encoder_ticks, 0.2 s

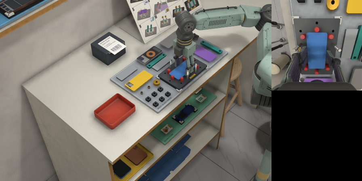R joints 63 99 -76 122 105 -98 -29, 621 -8 894, 0 0 -100, 100 -1 0, 57. Torso joints 604. Base. Camera -127 984 2080, 50 -46 -73, -72 -69 -5
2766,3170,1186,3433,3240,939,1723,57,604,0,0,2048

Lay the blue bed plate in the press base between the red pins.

2768,3172,1177,3435,3237,948,1721,53,604,0,0,2048
